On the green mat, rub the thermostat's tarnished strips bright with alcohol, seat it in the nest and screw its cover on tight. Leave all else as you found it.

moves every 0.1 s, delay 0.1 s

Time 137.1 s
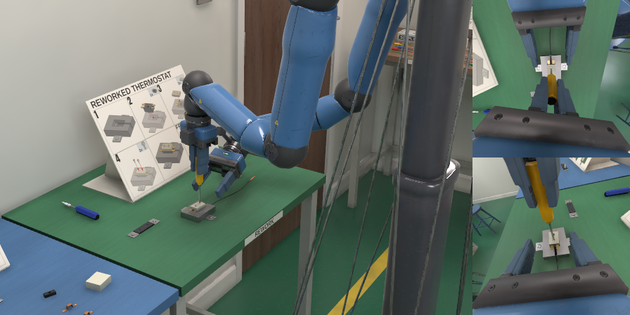C523 R483710681451542424416500554065e579649704 L479694677500600500561500421016e531650618

L500502500500555500500
L500502500500555500500
L500502500500554500500
L500502500500554500500
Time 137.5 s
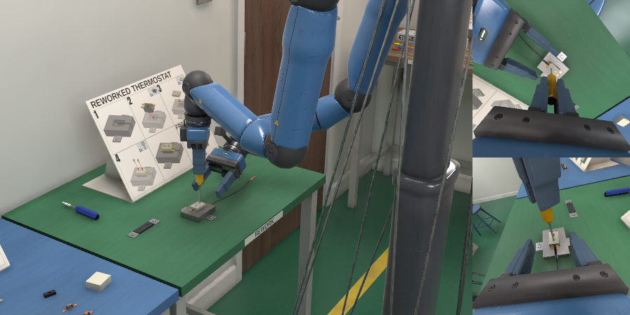C523 R483710681451542424416500554065e579649704 L479694676500600500476500403016e531650618

L500502500501555500500
L500502500501555500500
L500502500500555500500
L500502500500556500500
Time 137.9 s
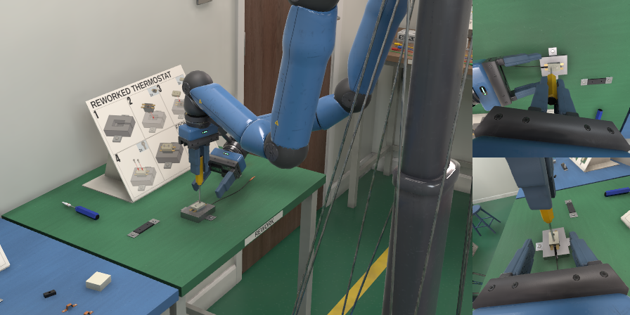C523 R482710681451542424416500554065e579649704 L479694676500600500414500450016e531650618

L500502500500556500500
L500502500500555500500
L500502500500555500500
L500502500500556500500
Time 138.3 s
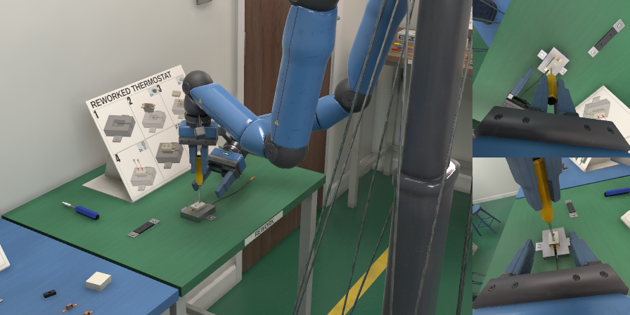C523 R482710681451542424416500554065e579649704 L479694676500600500404500527016e531650618

L500502500500556500500
L500502500500556500500
L500502500500556500500
L500502500500552500500
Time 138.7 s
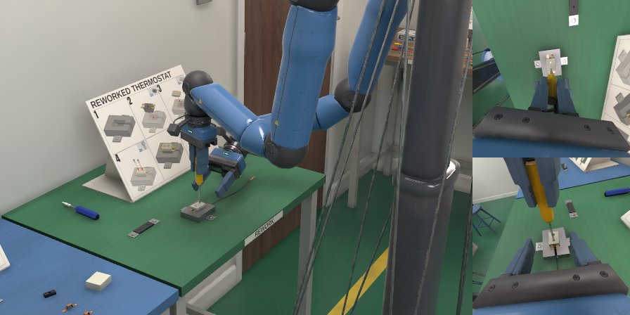C523 R483710681451542424416500554065e579649704 L479694676500600500453500588016e531650618

L500502500500534500500
hold
hold
hold
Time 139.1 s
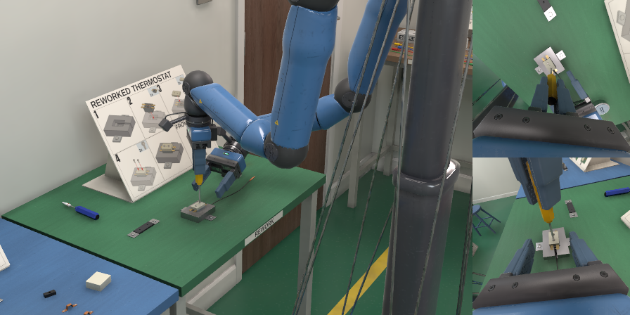C523 R483710681451542424416500554065e579649704 L479694676500600500479500598017e531650618

L500502500500514500500
L500502500500524500500
L500502500500519500500
hold
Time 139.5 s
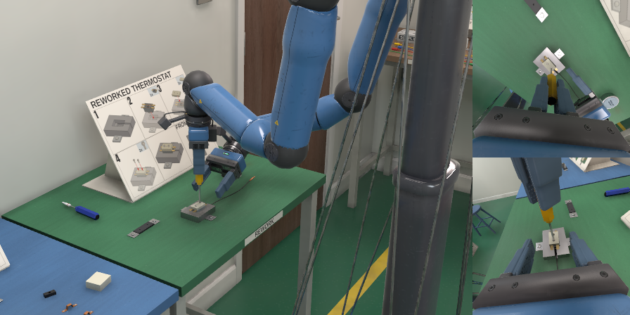C523 R483710681451542424416500554065e579649704 L479694676500600500499500600017e531650618

hold
L500501500500497500500
L500500500500492500500
L500497500500493500500
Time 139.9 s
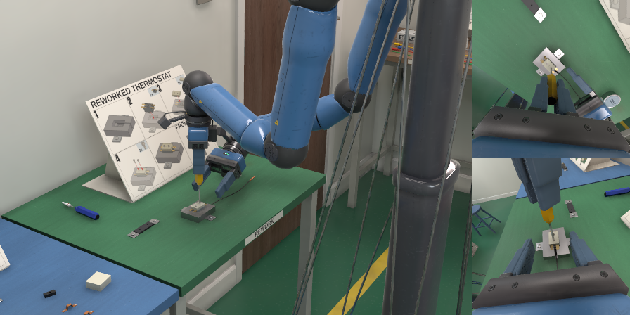C523 R482710681451542424416500554065e579649704 L479694676500600500494500600017e531651618

L500493500500495500500
L500492500501494499500
L499494499502489498500
L498497499504479496500
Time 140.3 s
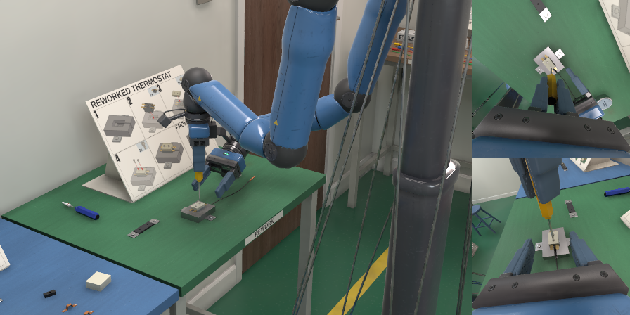C523 R482710681451542424416500554065e579649704 L479691676501600501482499598017e530650618

R500500500 L496500500506470494500
L495502500507465492500
L495503499506463490500
L496503499505464489500
